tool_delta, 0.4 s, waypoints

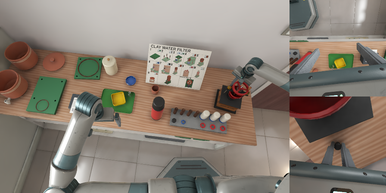R 609 1108 558, 0 100 0, -65 0 76, 22. L -190 833 221, 0 100 0, -100 0 -1, 128. Base. Camera 1827, 0 92 40, 100 0 0

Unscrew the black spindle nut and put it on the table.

R500501499500500500513 L500500500 B500500500
